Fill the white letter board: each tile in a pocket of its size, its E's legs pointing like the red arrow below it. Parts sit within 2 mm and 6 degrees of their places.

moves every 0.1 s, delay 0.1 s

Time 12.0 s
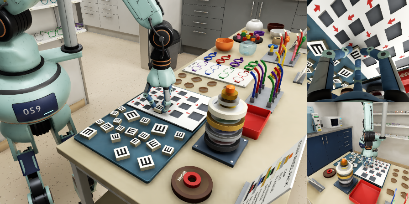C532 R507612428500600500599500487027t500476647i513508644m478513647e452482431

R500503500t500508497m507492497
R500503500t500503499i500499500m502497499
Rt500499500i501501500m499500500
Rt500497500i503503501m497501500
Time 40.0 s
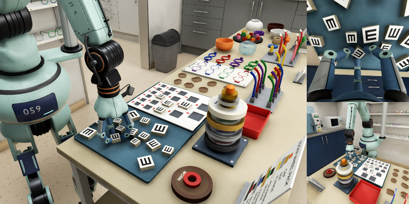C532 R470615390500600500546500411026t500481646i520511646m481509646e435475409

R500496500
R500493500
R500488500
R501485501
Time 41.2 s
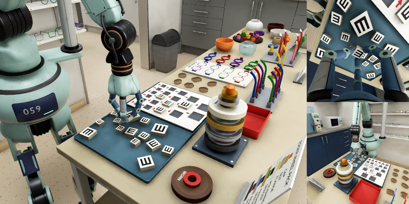C532 R481606408500600500594500467026t500481646i520511646m482510646e436470421

R524500538501452500500i487495495m511498496
R524500539501452500500i487495494
R524500539501452500500
R523500537501453499500
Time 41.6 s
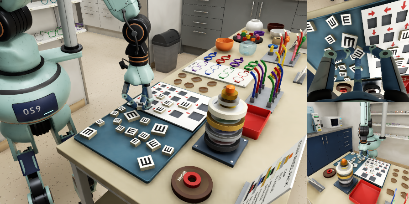C532 R491606425499600500593501538025t500482646i520511646m482510646e441472429

R522501535501456499500i488496495
R519501531500461500500
R514504524500469500500
R511507517501478499500
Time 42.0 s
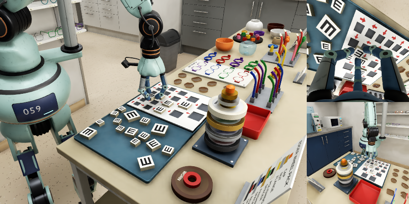C532 R500606439499600500556501583025t500482645i520511646m482510646e447475436

R506508509501488499500t500503499i489496496m509499497
R502508504500494500500t500501500i491497497m508499498
R501507501i490497496
R500506500i489496495m508499497
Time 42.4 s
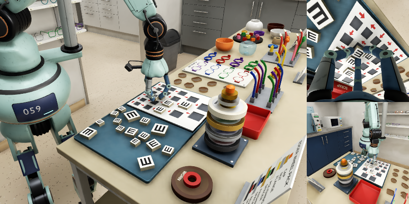C532 R501610442500600500545500589026t500481646i520511646m482510646e449478438

hold
hold
Ri489497496
hold
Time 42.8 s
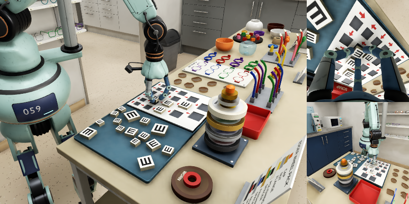C532 R501611441500600500546500589026t500481646i520511646m481511646e450478437

hold
R500500500500503500500
R500501500500505500500t500501499
R499501500500507500500
R499502500500507500500i489498496
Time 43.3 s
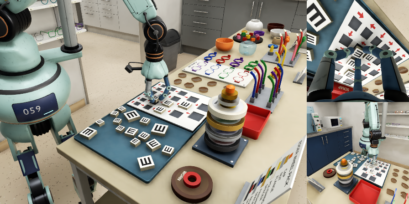C532 R501611441500600500552500586026t500481646i520511646m481511646e450478437

R499503500500505500500
R499503499
R500503499500501500500
R500503500t500501500i492498497m507499497
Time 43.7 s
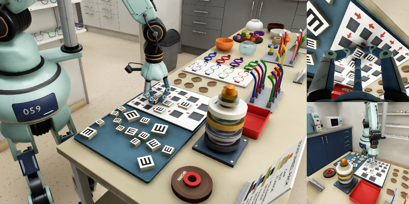C532 R501612441500600500556500583026t500481646i520511646m481511646e450478437

R500503501i497499499m502500499
Rt500499500i501501500m499501500
R500500500t500496500i503502500m498502500
R500499500t500495500i504502500m497502500
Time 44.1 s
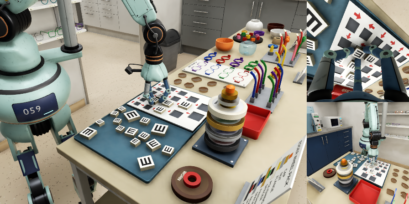C532 R501613441500600500556500583030t500480646i521512646m479512646e451479437

R500499500
Rt500496500i501501500m498501500
Rm498501500
Rt500497500
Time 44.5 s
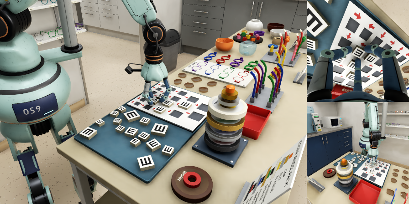C532 R501613441500600500556500583037t500474646i524514646m477513646e450479437

Rt500498501i500500501
R500497500
R500493500
R500489500
R499487499t500504500i497498500m503498500
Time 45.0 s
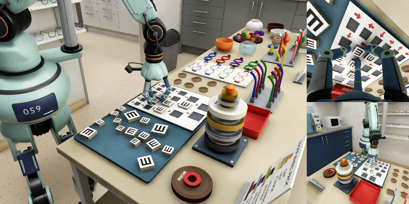C532 R501611441500600500556500583039t500472647i524514647m476514646e450478437

R496487495500498500500t500504499i495497499m504498499
R493488489500496500500t500503500i497498500m503498500
R487492481500492500500t500503499i496498499m503498499
R481496472500488500500t500499500i500500501m499501500
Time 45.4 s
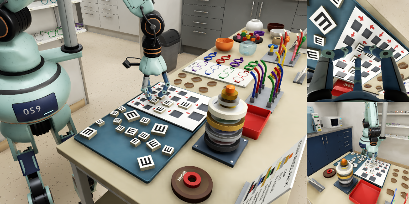C532 R499606439500600500553500585032t500476646i520512646m479512646e446474436

R475499463500485500500t500499500i501501500m500500501
R471500457500483500500t500499500
R468501455500482500500
R468502454500481501500
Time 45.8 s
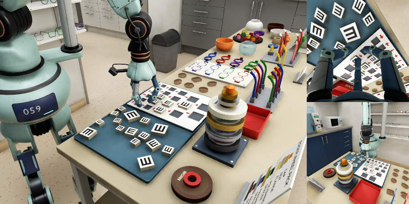C532 R487605421501600501531499595032t500476646i520512647m479512647e437470426

R471505459499483501500
R476509466499486500500
R483512475500489500500
R488513483500493500500
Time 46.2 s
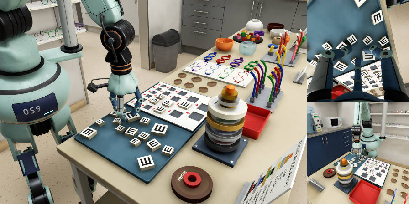C532 R476608404500600501507499600032t500476646i521512646m479512647e434470417

R495510491499497500500
R498507497
hold
hold
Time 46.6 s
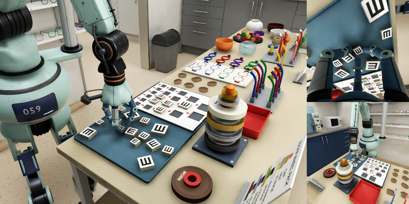C532 R473612401500600500503500600032t500476646i521512646m479512647e435472415

R500500501500499500500
hold
hold
hold
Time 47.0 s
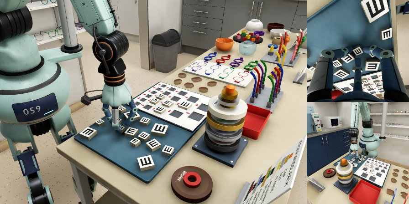C532 R473612401500600500502500600032t500476646i521512646m479512647e435472415

R500503501
R500506501
R500507501
R500506500t500504500i496497500m505497499
R500504500
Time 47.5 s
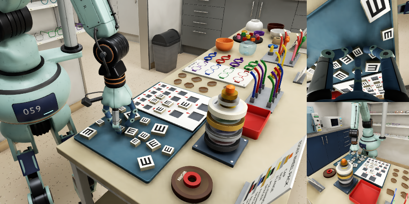C532 R473614402500600500502500600032t500476646i521512646m480512647e437474415

Rm505497500
Rt500499500m500499500
Rt500503499i496498498m504498498
Rt500506497i493496496m508495495
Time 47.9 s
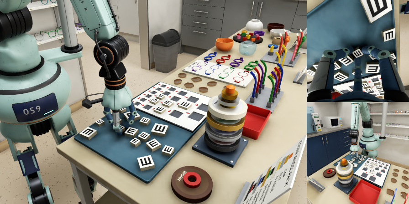C532 R473615402500600500502500600025t500478646i517509646m483510647e437474415

Rt500509497i490495495m510494495
Rt500506498i494496497m507495497
Rt500505499i496498499m505496498
Rt500504498
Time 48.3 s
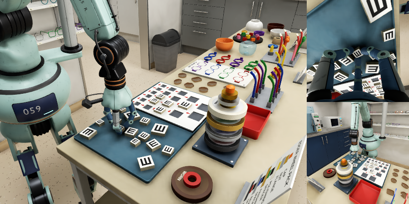C532 R473615402500600500502500600021t500480646i515508645m484510646e437474415

R500497500
R500493500i496497498
R500488500
R500485501
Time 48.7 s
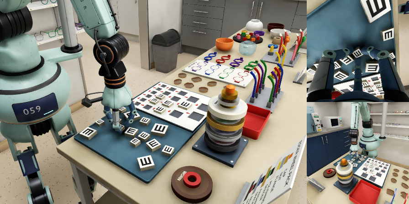C532 R473613402500600500502500600021t500479646i515508646m484510646e435472416

R502485505500503500500
R506487511500508500500
R511491522500517501500
R516496533500525501500
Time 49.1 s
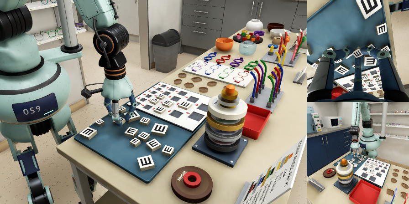C532 R475606405500600500511500599021t500479646i515508645m484510646e433469420

R522499544500533500500t500505498m505494497
R527500553500540500500t500506498i495497497m506494496
R529500558500544500500t500507498i493496497m508493496
R530500560500545499500t500508497
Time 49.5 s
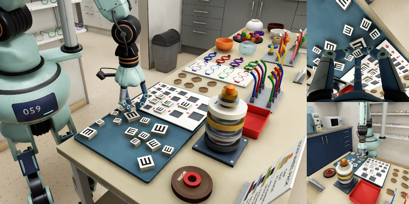C532 R485606426499600500560501580021t500479646i515508645m484509646e440470431

R529501560500545499500i494496497
R529500559501546500500
R527501554501542500500
R525502549500538499500
